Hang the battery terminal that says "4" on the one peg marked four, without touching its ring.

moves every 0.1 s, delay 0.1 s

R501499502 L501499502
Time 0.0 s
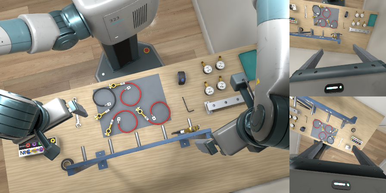C579 R444668264500600500414500450128e366611297 L553648260500600500586500551128e564601342

B496498500
B487495500
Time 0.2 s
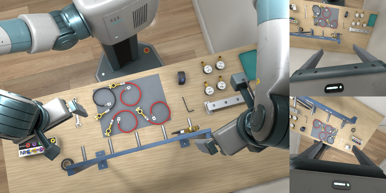C579 R444668264500600500414500450128e366611297 L553648260500600500586500551128e564601342

B474489500
B462484500
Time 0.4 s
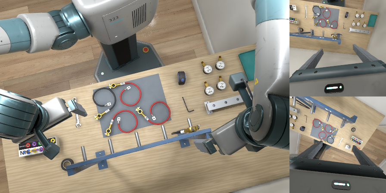C579 R443669266500600501414500449128e364611298 L551649261500600501586500551128e562601344

B452480501
B445478501
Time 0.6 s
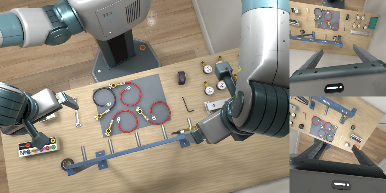C579 R435668272500600500414500449128e357611304 L543648267500600501586500551128e556601349

R499499502 B442476500
B443477500
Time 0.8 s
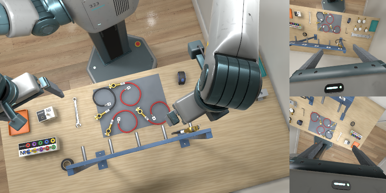C579 R423668281500600500414500449128e348612311 L531647277500600500586500551128e546601357

B447479500
L504502499 B454481501
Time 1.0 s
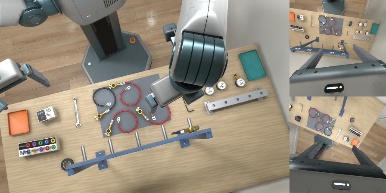C579 R412668289500600500414500449128e338611319 L521647284500600500586500551128e535601364

B464485500
B476490500
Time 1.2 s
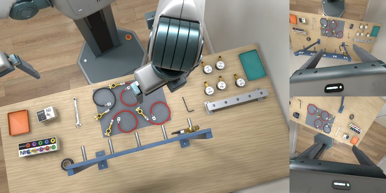C579 R405668295500600500414500449128e329611325 L513648290500600500586500551128e527602371

B489496500
hold
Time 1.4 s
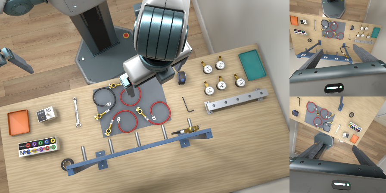C579 R401668298500600500414500449128e325611329 L509647294500600500586500551128e522602374

hold
hold
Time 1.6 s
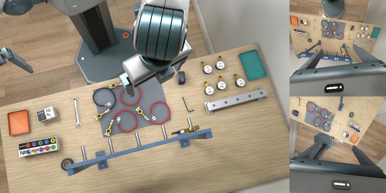C579 R402668297500600500414500449128e324611329 L510648293500600500586500551128e521602375

hold
hold
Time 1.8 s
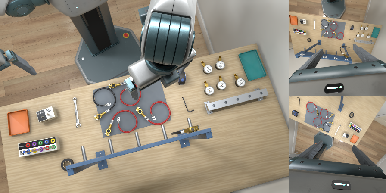C579 R403669296500600500414500449128e324611329 L512649292500600501586500551128e522602375

hold
hold
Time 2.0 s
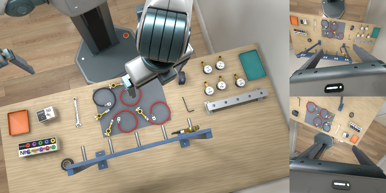C579 R402668297500600500414500449128e324611329 L510648293500600500586500551128e521601375

hold
hold
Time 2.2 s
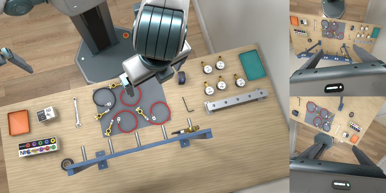C579 R401668297500600500414500449128e324611330 L509647293500600500586500551128e521601375

hold
hold
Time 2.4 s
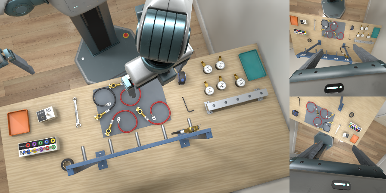C579 R402668297500600500414500449128e324611329 L510648293500600500586500551128e521602375

hold
hold
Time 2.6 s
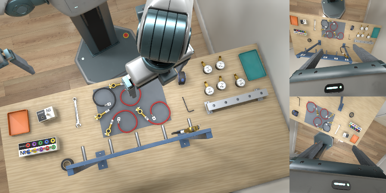C579 R402668297500600500414500449128e324611329 L510648293500600500586500551128e521602375

L500503501498497504497
L501507500495493508490
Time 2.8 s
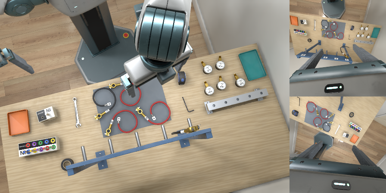C579 R402668297500600500414500449128e324611329 L510648293500600500586500551127e521601375

L502513498491488515500
L502517498488483521491
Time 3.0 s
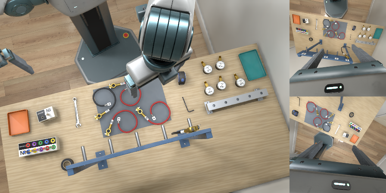C579 R402668297500600500414500449128e324611329 L510649292496600498584505554118e523601376

L501520499486479526500e559505537
L501522499486476530490e564509541
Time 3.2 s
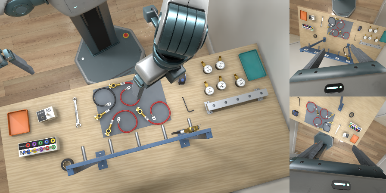C579 R402668297500600500414500449128e324611329 L510652292486598490578517561109e530601381

L501523499487474533500e565515543
L501524500488474534490
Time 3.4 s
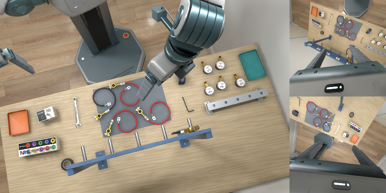C579 R402668297500600500414500449128e324611329 L510656291472594480565534568099e540602387

L502525501490473535500
L503526502492473535489
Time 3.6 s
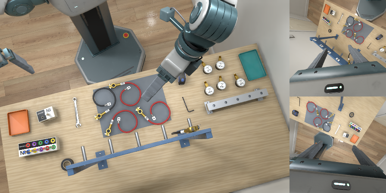C579 R402668297500600500414500449128e324611329 L510660291460586469548548573089e550604394

L505527503494473536500
L506528504496473536488e552539534
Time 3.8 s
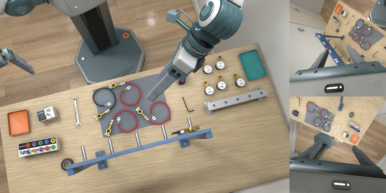C579 R402668297500600500414500449128e324611329 L511664291450576459527559576078e559609401

L507530505498472536500
L508531505500472536488
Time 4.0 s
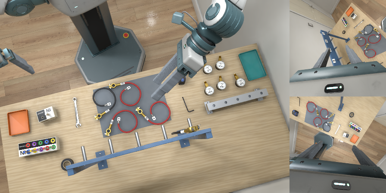C579 R402668297500600500414500449128e324612329 L511669291443565450504564577066e568615406

L509533505502472535500
L511533504503473535488
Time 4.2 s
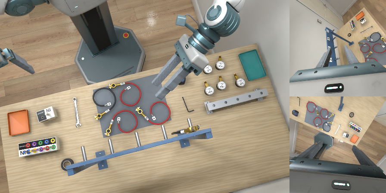C579 R402668297500600500414500449128e324611329 L512674292440553441480562576054e574620412

L512534502503473535500
L514534501503473534500
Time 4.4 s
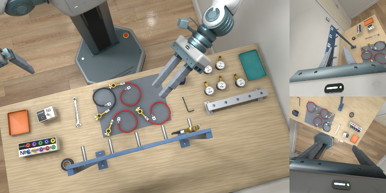C579 R402668297500600500414500449128e324611329 L514679292440543433458555572042e580628415

L514533499502473534500
L515532497501473533500
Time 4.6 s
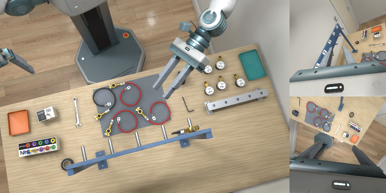C579 R402668297500600500414500449128e324611329 L516684292443533425439544565043e586637418

L516530495500473531500
L517529494498473530497
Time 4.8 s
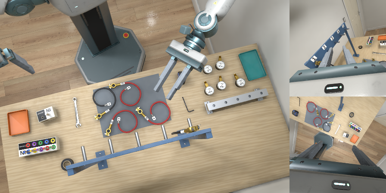C579 R402668297500600500414500449128e324611329 L518689291450524417423531556043e591649419

L518526492497473529500
L518525491495473528500
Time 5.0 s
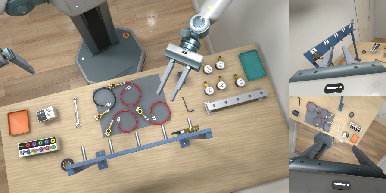C579 R402668297500600500414500449128e324611329 L521694290459517410412519544040e594662419

L519523489493473528500e498586484
L520524487491472528500e490585476
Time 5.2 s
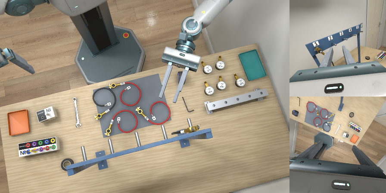C579 R402668297500600500414500449128e324611329 L524698288471510405405506530040e596676418

L521523486489471529500e483584470
L521522485487471528500e476582465
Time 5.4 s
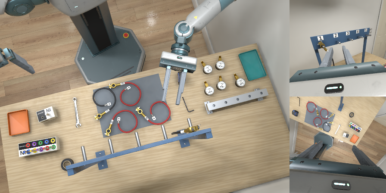C579 R402668297500600500414500449128e324611329 L527702286484502401402492515040e595688415

L520520485486472526500e470577462
L518518486487475522500e469567465
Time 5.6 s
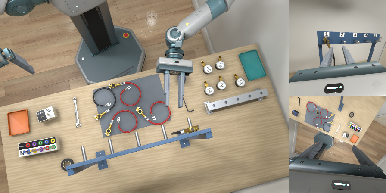C579 R402668297500600500414500449128e324611329 L530706283500495400402478501040e592701410

L514514488488479518500e470554468
L511511491490484514500
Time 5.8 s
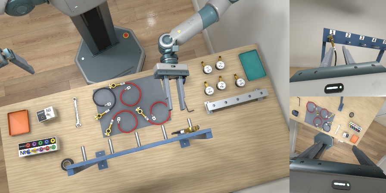C579 R402668297500600500414500449128e324611329 L533709281514489402406466490040e588712405

L507507494493489510500
hold
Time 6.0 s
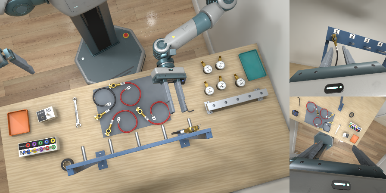C579 R402668297500600500414500449128e324611329 L535711279523485404410459485040e584719401

hold
hold
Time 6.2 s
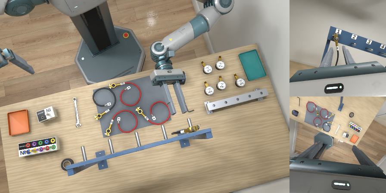C579 R402668297500600500414500449128e324611329 L536711278527484405412456482040e582722399

hold
hold
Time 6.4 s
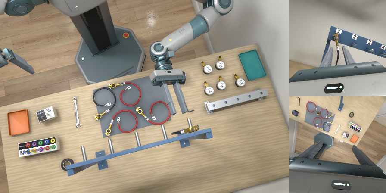C579 R402668297500600500414500449128e324611329 L536711278527484405412455482040e581722398

hold
hold
L500498502
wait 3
L502499494500500499500
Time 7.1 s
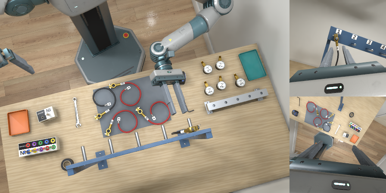C579 R402668297500600500414500449128e324611329 L536711278527484405412455482040e581722398

L504499486
L506499477500500498500
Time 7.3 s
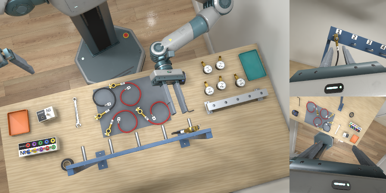C579 R402668297500600500414500449128e324611329 L536711278527484405412455482040e581722398

L508499472500500498500
L508499473500500498500
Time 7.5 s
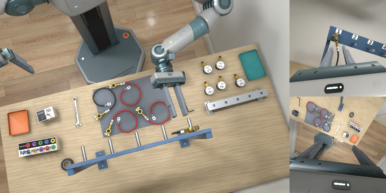C579 R402668297500600500414500449128e324611329 L536711275527484405412456482040e580722396

L507499476
L506499479500500499500
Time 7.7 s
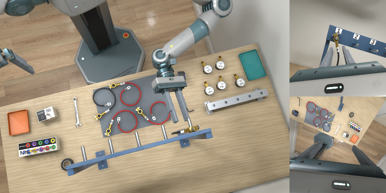C579 R402668297500600500414500449128e324611329 L538711270527484405411457482040e580722394

L506499480
L505499482
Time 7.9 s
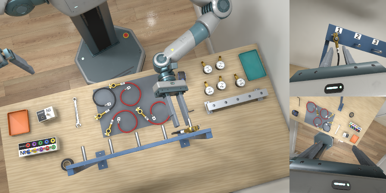C579 R402668297500600500414500449128e324611329 L539711266527483405411458482040e579721392

L504499484e496495489
L503499490
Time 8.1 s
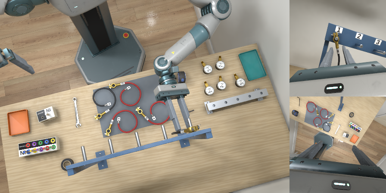C579 R402668297500600500414500449128e324611329 L540711263527483405411458482040e578721391

hold
hold
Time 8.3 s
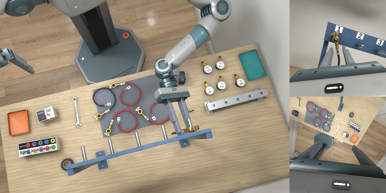C579 R402668297500600500414500449128e324611329 L540711261527483405411458482040e577720389

L501499501500500500461
hold
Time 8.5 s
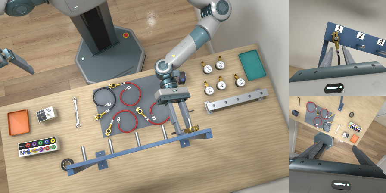C579 R402668297500600500414500449128e324611329 L540711260527483405411458482040e577720389

hold
hold
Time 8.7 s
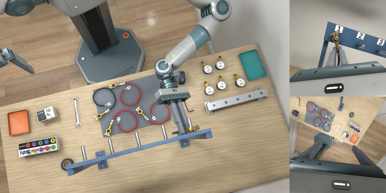C579 R402668297500600500414500449128e324611329 L540711260527483405411458482013e577720389

hold
hold
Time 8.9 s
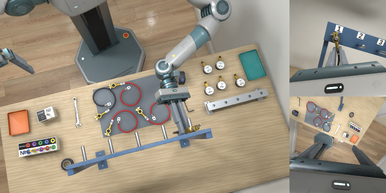C579 R402668297500600500414500449128e324611329 L540711260527483405411458482013e577720389

hold
hold
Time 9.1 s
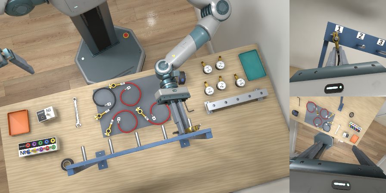C579 R402668297500600500414500449128e324611329 L540711260527483405411458482013e577720389

hold
hold
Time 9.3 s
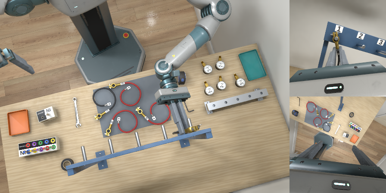C579 R402668297500600500414500449128e324611329 L540711260527483405411458482013e577720389

hold
hold
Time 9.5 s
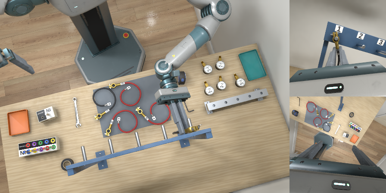C579 R402668297500600500414500449128e324611329 L540711260527483405411458482013e577720389

L498498510
L495497519
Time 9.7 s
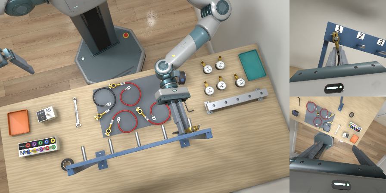C579 R402668297500600500414500449128e324611329 L540711260527483405411458482013e577720389

L492497533
L489497543
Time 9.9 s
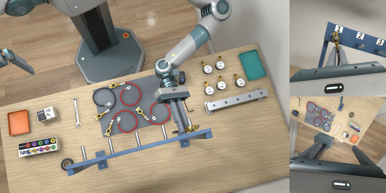C579 R402668297500600500414500449128e324611329 L540711262527484405411458482013e578720390

L484497548
L477497545e503507512
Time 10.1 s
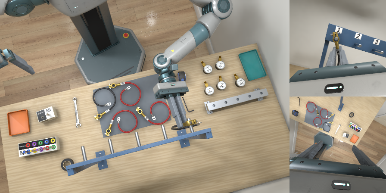C579 R402668297500600500414500449128e324611329 L538711268527484405411458482013e579721393

L462497530e491510492
L447498512e476514470
